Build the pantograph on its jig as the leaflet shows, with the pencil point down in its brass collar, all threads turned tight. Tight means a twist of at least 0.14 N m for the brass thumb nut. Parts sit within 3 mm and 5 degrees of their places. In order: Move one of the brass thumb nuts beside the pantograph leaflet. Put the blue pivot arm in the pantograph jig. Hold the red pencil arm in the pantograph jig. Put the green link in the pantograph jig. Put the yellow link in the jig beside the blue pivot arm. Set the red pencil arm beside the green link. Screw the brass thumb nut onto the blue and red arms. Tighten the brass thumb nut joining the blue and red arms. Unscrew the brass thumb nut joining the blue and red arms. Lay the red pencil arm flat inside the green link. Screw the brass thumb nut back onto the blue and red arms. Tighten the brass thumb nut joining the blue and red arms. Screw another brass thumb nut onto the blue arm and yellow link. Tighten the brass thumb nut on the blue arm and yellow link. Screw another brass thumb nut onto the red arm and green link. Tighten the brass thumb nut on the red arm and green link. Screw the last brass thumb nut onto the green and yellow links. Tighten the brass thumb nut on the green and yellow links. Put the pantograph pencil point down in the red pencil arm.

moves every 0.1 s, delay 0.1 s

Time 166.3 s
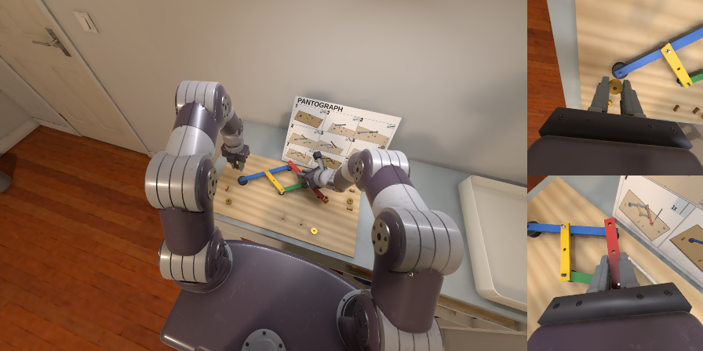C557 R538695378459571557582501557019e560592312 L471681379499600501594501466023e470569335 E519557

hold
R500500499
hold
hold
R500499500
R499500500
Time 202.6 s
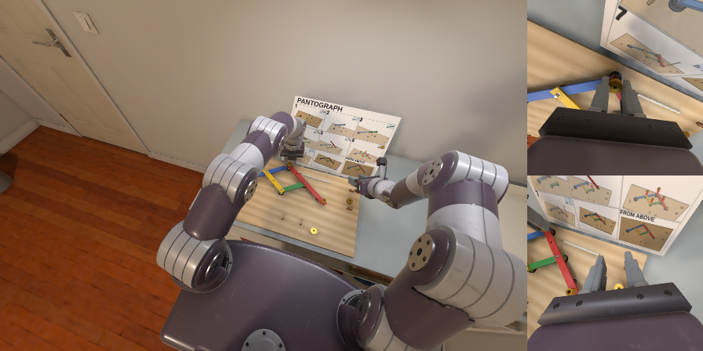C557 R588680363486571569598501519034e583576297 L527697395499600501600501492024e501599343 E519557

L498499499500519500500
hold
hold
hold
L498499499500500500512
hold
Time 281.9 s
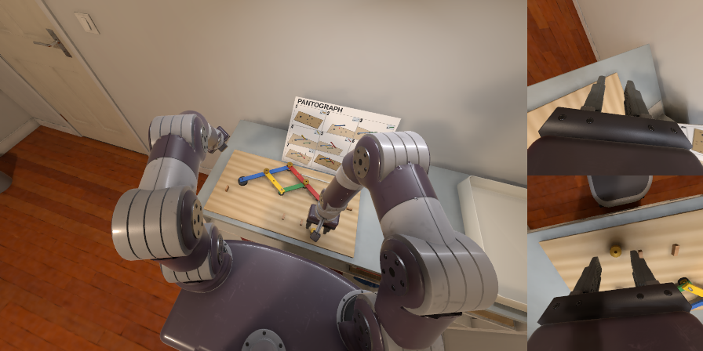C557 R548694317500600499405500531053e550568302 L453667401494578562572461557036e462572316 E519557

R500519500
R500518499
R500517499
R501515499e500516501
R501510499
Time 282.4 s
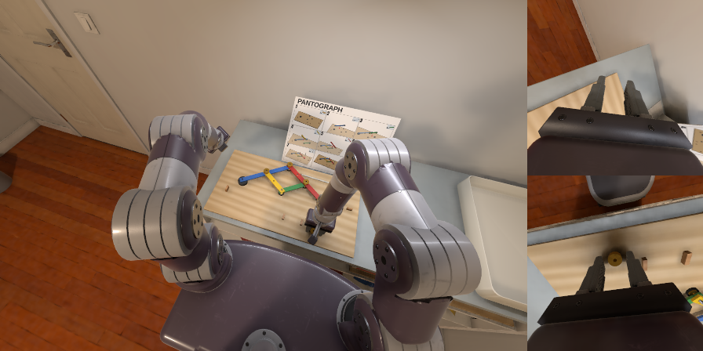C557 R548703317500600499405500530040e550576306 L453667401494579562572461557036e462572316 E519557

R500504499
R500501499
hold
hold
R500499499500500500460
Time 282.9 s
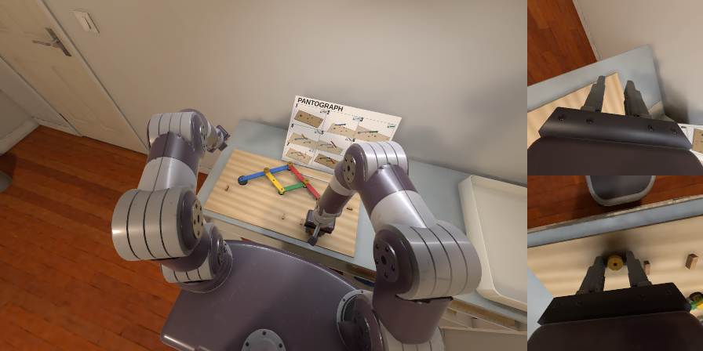C557 R548705317500600500405500530040e550578306 L453665401494578562572461557036e462571316 E519557

hold
hold
hold
R501497499
R501487499e501490491
R501476499
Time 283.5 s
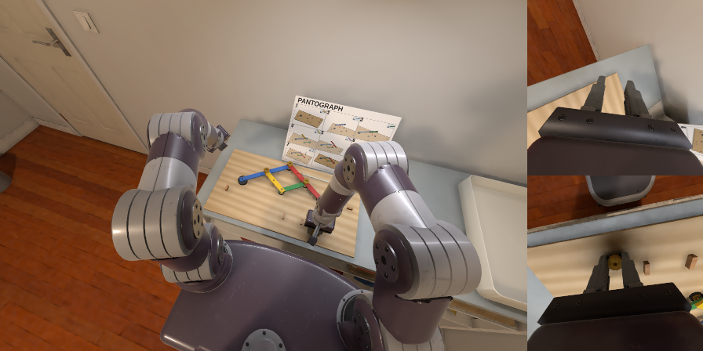C557 R548704317500600499405500530025e550578306 L453665401494579562572461557036e462571316 E519557

R500469499
R500469499
R500479499
R501490499
R501497499
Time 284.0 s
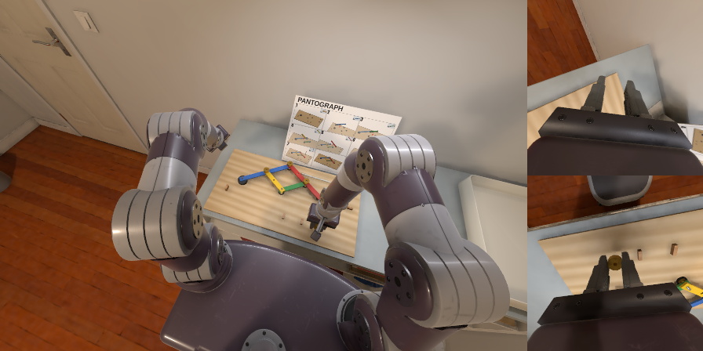C557 R548691317500600500405500530025e551566299 L453665401494578562572461557036e462571317 E519557

hold
R500499499
hold
R500499500500498500500
R497499503500491500500
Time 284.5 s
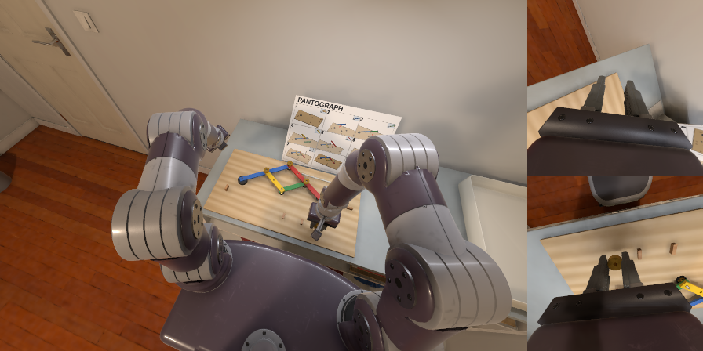C557 R548690317500600499405500530025e551566299 L453665401494578562572461557036e462571316 E519557

R494499507500482500500
R491499512501471500500
R489499516501463500500
R487498519500456500500
R486498521500452500500
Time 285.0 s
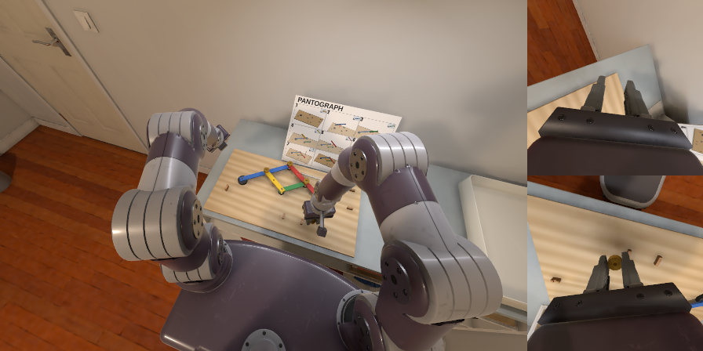C557 R544690323500600500401500483025e548567300 L453665401494578562572461557036e462571316 E519557

R485498522500450500500
R485499521501450500500
R485498521500450501500
R486498521500450501500
R486498521501450500500
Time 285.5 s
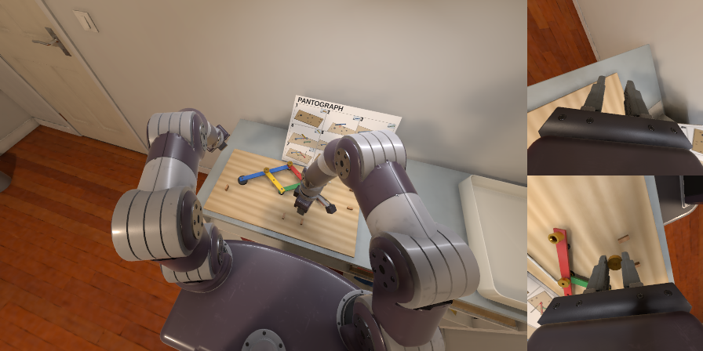C557 R536689335500600499452499412025e543570304 L453665401494578562572461557036e462571316 E519557

R485499521501449500500
R485498521501449500500
R485498521500450501500
R485498521500450501500
R486498522501450501500
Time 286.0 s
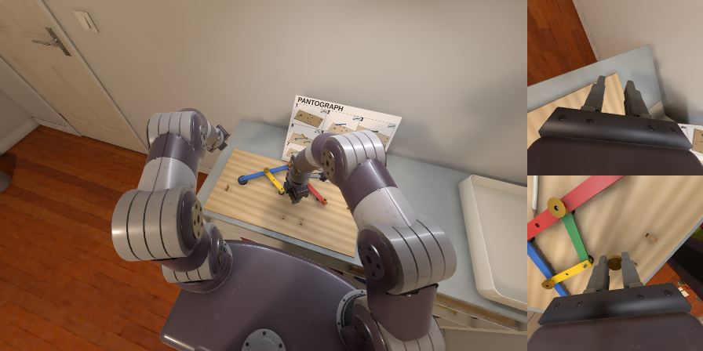C557 R527689346500600499540499409025e539574308 L453665401494578562572461557036e462571316 E519557

R486498521501450500500
R486498520501451500500
R487499519501454501500
R489500517501460501500
R492507511501472500500
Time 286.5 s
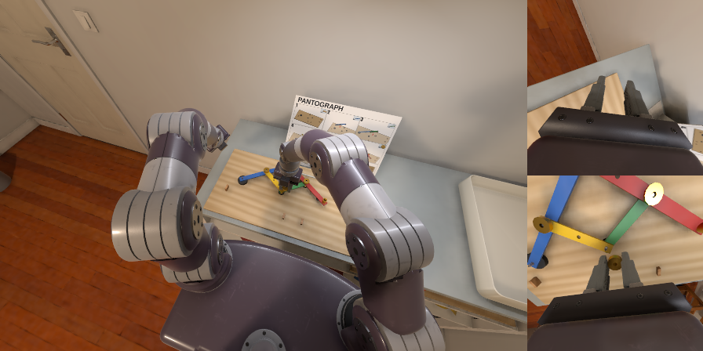C557 R520689357500600499596500472025e535580312 L453665401494578562572461557036e462571316 E519557

R495514506500483500500
R498513502
R500507500501498501500
hold
R501500498500500500500
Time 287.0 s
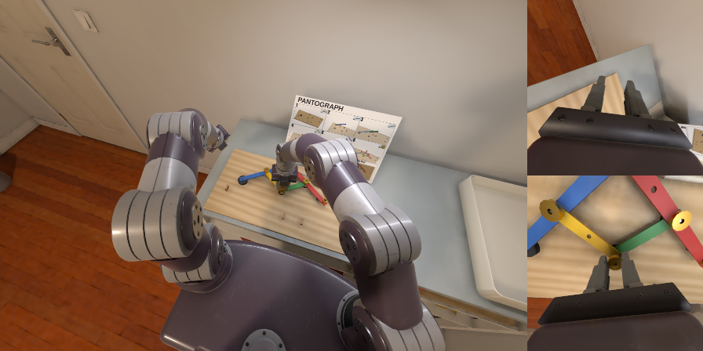C557 R518694360500600499600500494025e534587314 L453665401494579562572461557036e462571316 E519557

hold
R500500499
hold
hold
R500501500501500500500
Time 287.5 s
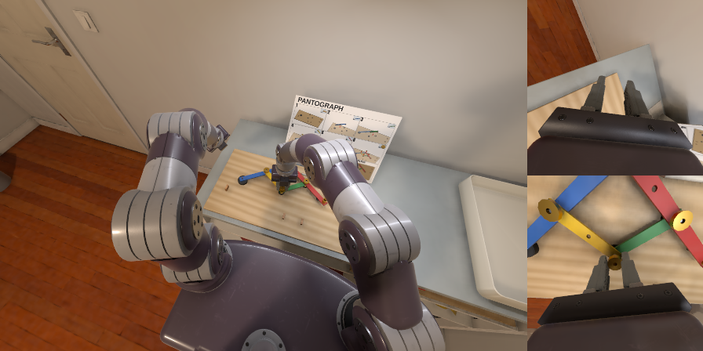C557 R518694360500600499600500494025e534587314 L453665401494579562572461557036e462571316 E519557

R499503501
R499505501
R500505500
R501505499
hold
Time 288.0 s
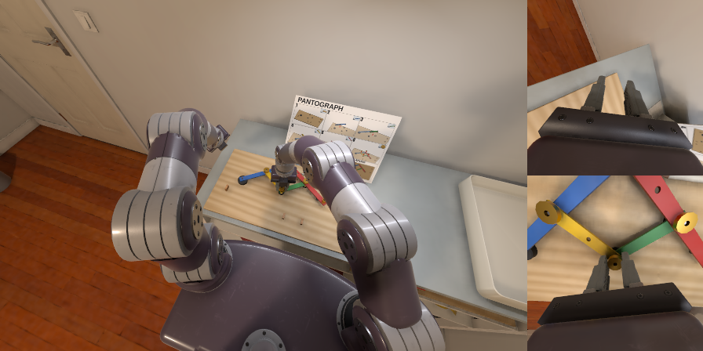C557 R518697361500600499600500494025e533589315 L453665401494578562572461557036e462571316 E519557

hold
hold
R501500499501523500500
R501499499501546500500
R501499499500557501500
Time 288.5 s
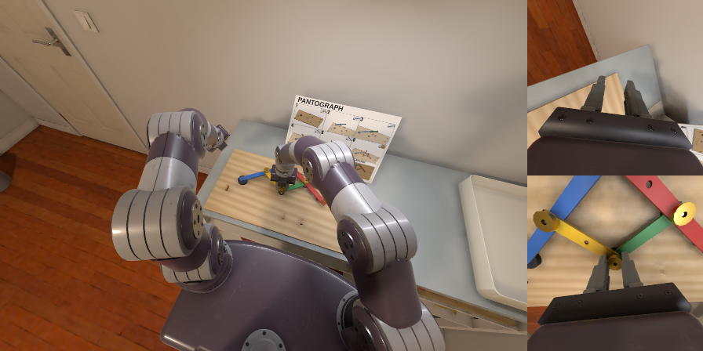C557 R518697361500600500596500473025e533589315 L453665401494578562572461557036e462571316 E519557

R501499499500557501500
R501499499500558500500
R500499498500558500500
R500499498500558500500
R500499498500557500500
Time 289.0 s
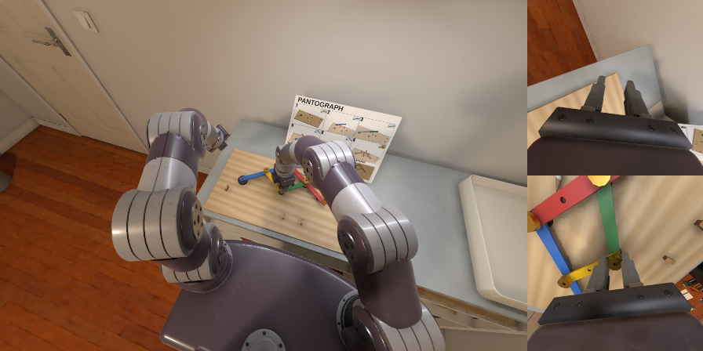C557 R518697360500600500525500403025e533589315 L453665401494579562572461557036e462571316 E519557

R500499498500557501500
R500499498500558501500
R500499498500558501500
R500499498500557500500
R499499498500558500500
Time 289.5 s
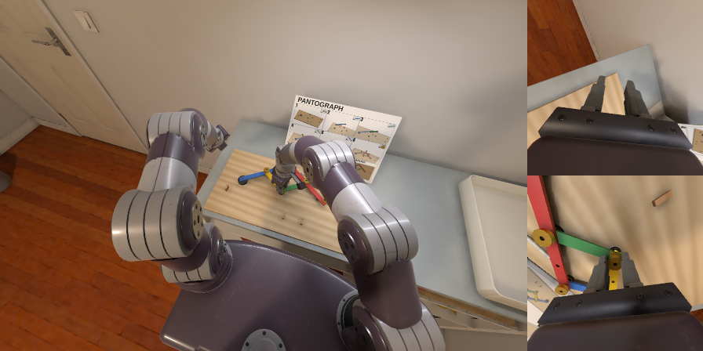C557 R518697360500600500429500429025e533589315 L453665401494579562572461557036e462570316 E519557

R499499499500558501500
R499499499500558501500
R499499499500558501500
R499499499500558500500
R499499499501557501500
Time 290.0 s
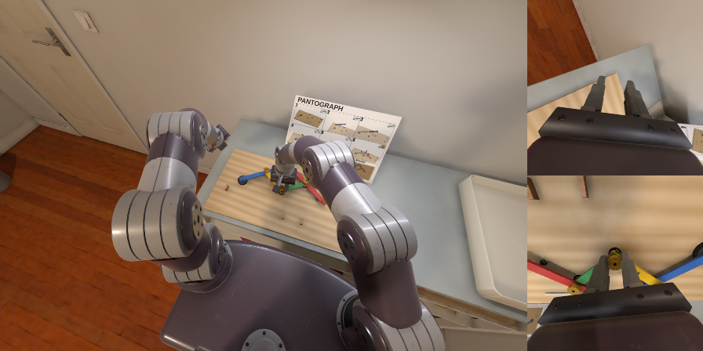C557 R517697360500600499403500526025e533589315 L453665401494578562572461557036e462570316 E519557

R499499499501557501500
R499499500500558501500
R499499500500558501500
R499499500501558501500
R499499500501558500500
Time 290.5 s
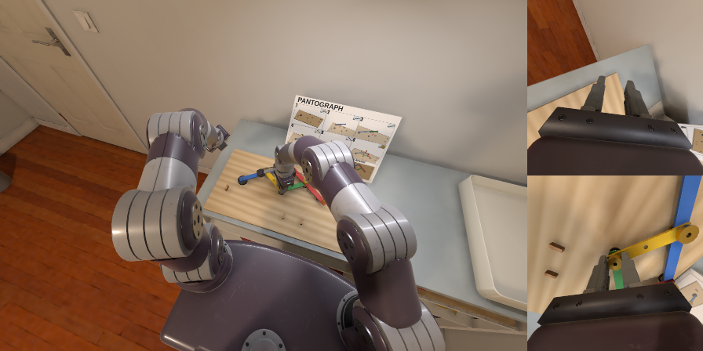C557 R517697360500600499474501597025e533589315 L453665401494578562572461557036e462570316 E519557

R500499500501557500500
R500499500501557501500
R500499500501554501500
R500499500500539500500
R500499500500521500510
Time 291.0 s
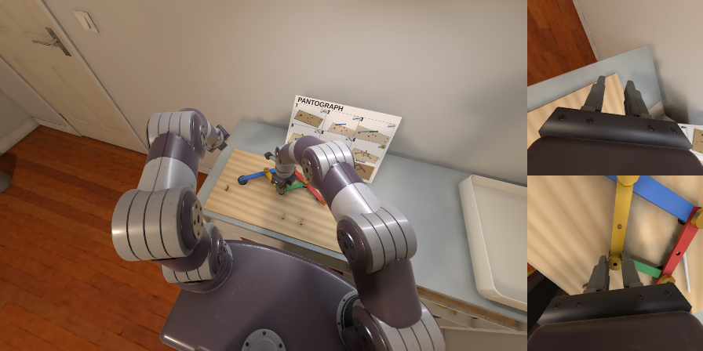C557 R517697360500600499567500575025e533589315 L453665401494578562572461557036e462570316 E519557

R500499500501508500508
hold
hold
R501499498500496500500
R501499498500477500500
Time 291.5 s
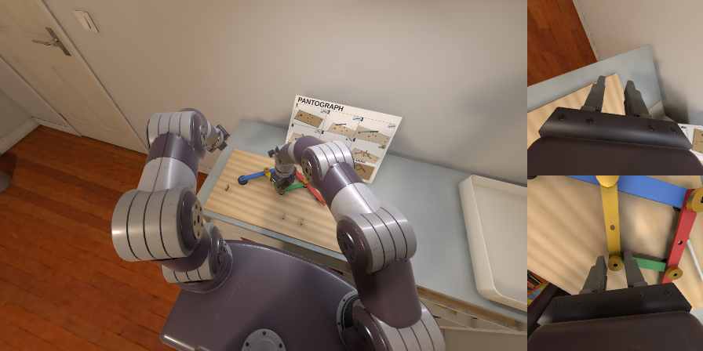C557 R517697361500600500575500567033e533589315 L453665401494578562572461557036e462571316 E519557

R501499499500456500500
R500498499500445500500
R500498499500443500500
R501498498500442500500
R501499498500442500500
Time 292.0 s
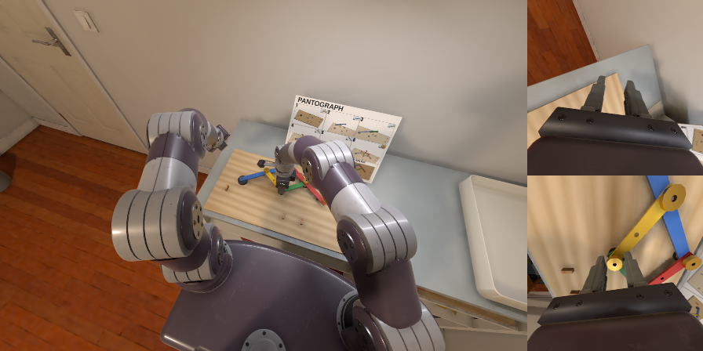C557 R517697360500600500501500600033e533589315 L453665401494579562572461557036e462571316 E519557

R501499499500442500500
R501499499500442500500
R501499499500443500500
R500499499500443500500
R500499499500442499500
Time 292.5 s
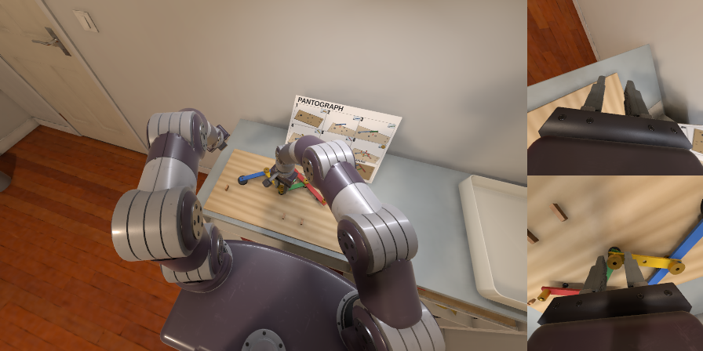C557 R518696360500600500414500551033e533589315 L453665401494579562572461557036e462571316 E519557

R500499499500442499500
R501499498500442500500
R501499499500443500500
R501499499500443500500
R500499499500442500500
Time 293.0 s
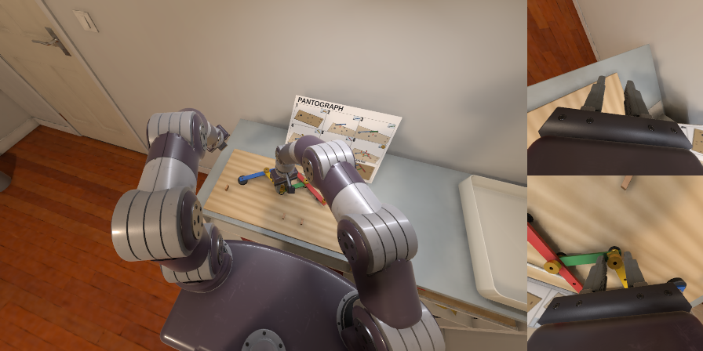C557 R518696360500600500412500452033e533589315 L453665401494579562572461557036e462571316 E519557

R500499499500442500500
R500499499500443499500
R501499499500443499500
R501498499500442500500
R501499499500442500500
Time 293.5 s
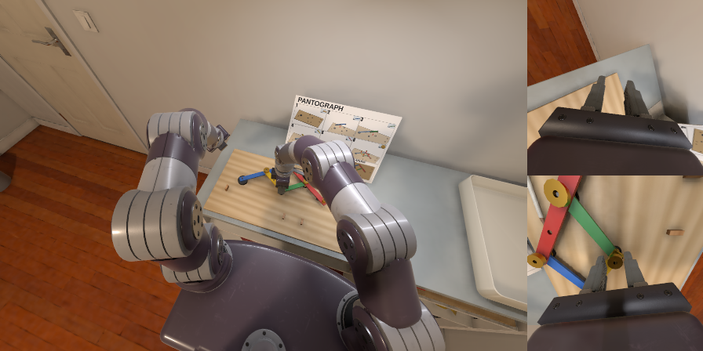C557 R517696360500600499498499400033e533589315 L453665401494579562572461557036e462571316 E519557

R501499499501443500500
R500499498501443500500
R500499499500442500500
R500499499500442500500
R501499499500445500500
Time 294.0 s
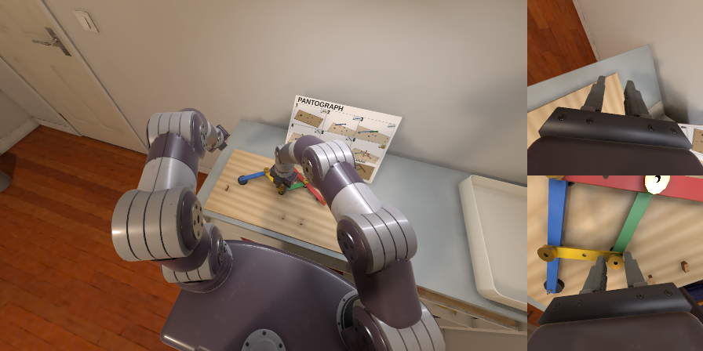C557 R517696360500600500585500448033e533589315 L453665401494578562572461557036e462571316 E519557

R501499499500462500500
R501499499500479500467
hold
hold
hold
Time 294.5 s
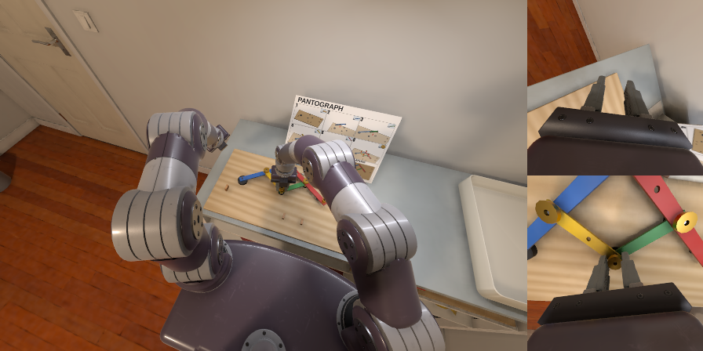C557 R518696360500600499600500494025e533589315 L453665401494579562572461557036e462571316 E519557

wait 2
R500499499500523500500
R500499499500546500500
R500499499500557500500
R500499499501557500500
R500499499501557500500
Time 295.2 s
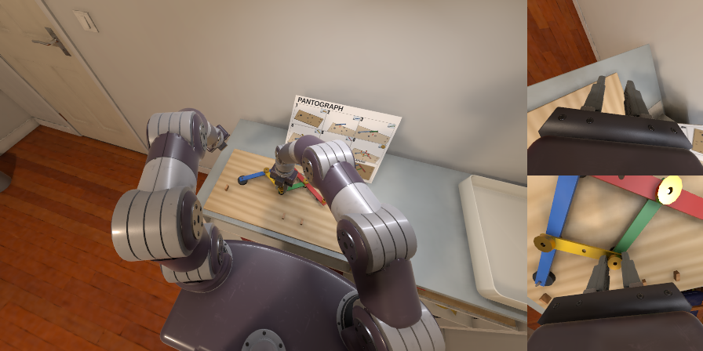C557 R518696360500600499583500444025e533589315 L453665401494578562572461557036e462570316 E519557

R500499499500558501500
R500499499500558501500
R500499499500558501500
R500499499500558500500
R500499499500558500500
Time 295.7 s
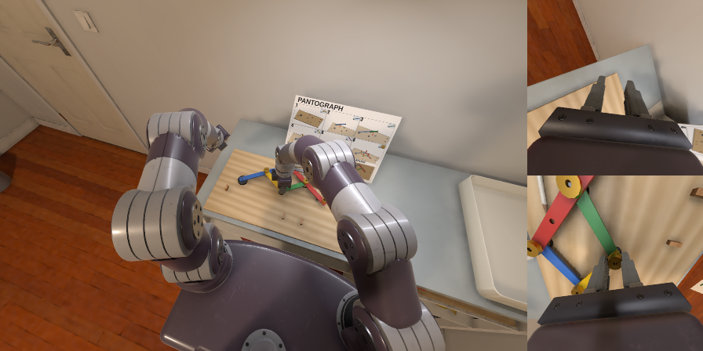C557 R518697360500600500494500400025e533589315 L453665401494579562572461557036e462570316 E519557

R500499499500557500500
R500499499501557501500
R500499499501558501500
R500499499500558501500
R500499499500558501500
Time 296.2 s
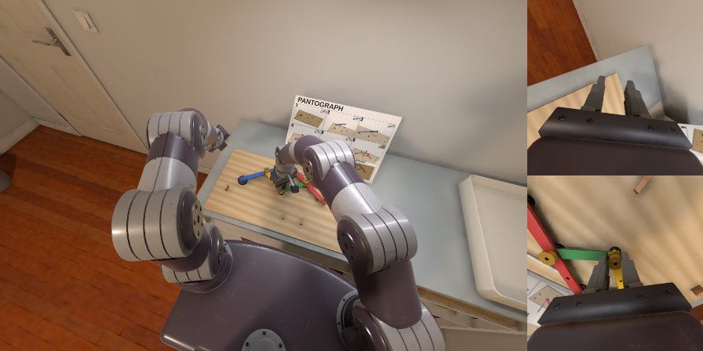C557 R518697360500600500411500455025e533589315 L453665401494578562572461557036e462571316 E519557

R500499499500558500500
R500499499500557500500
R500499499500557501500
R500499499501558501500
R500499499501558501500
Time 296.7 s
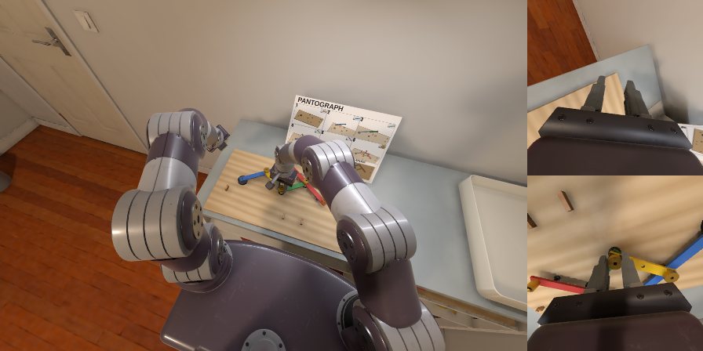C557 R518697360500600499416501554025e533589315 L453665401494579562572461557036e462571316 E519557

R500499499500558500500
R500499499500557500500
R500499499501557500500
R500499499501558501500
R500499499500558501500
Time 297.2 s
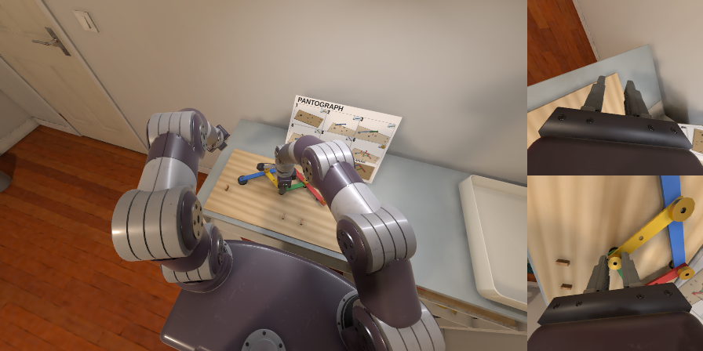C557 R517697360500600500504500600025e533589315 L453665401494579562572461557036e462570316 E519557

R500499499500555500500
R501499499500538500500
R501499499501520500510
R501499498501508500510
R500499498500503500500
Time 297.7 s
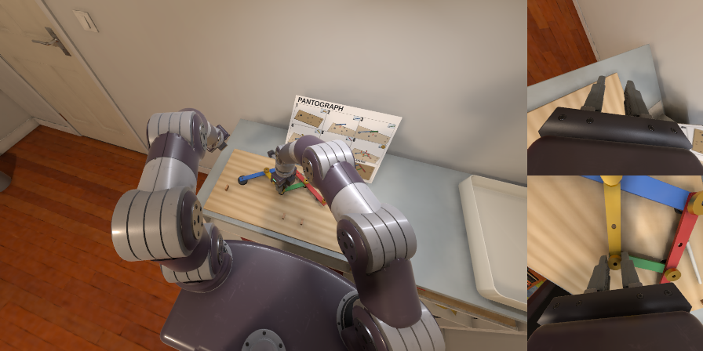C557 R518697360500600500573500568025e533589315 L453665401494579562572461557036e462570316 E519557

hold
R501499499500496500500
R501499499500476500500
R501499499500455500500
R500499499500445500500
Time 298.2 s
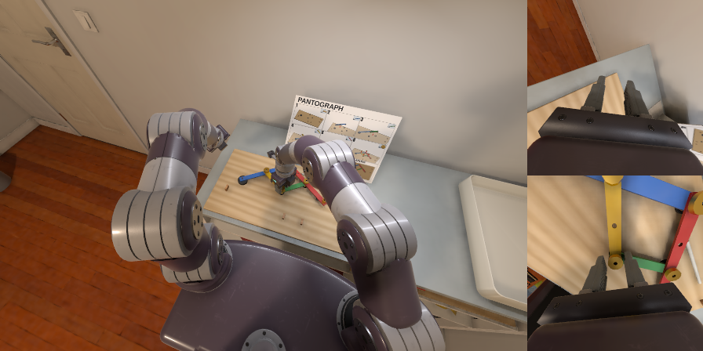C557 R518697360500600500566500575034e533589315 L453665401494579562572461557036e462571316 E519557

R500498499500443500500
R500498499500442500500
R501499499500442500500
R501499499500442500500
R501499499500443500500
